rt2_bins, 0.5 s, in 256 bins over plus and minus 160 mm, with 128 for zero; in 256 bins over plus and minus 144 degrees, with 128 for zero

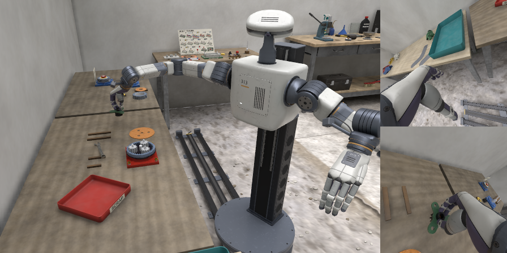R 405 -673 120, 1 1 -100, 20 -98 -1, 15, tips 15 32 124, 24 63 125, 6 61 125, -10 43 56, -22 42 51. L 409 472 188, 0 0 -100, -100 0 0, 96, tips 15 12 123, 21 -106 124, 4 -106 125, -13 -107 122, -28 -104 102. Base. Camera 1121 652 705, -62 -65 -44, -72 69 -1

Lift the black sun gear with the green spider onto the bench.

0 125 116 79 128 128 128 254 128 128 128 128 128 128 128 128 128 128 128 128 128 128 128 128 128 128 128 128 128 0 128 128 128 128 128 128 128 128 128 128 128 128 128 128 128 128 128 128
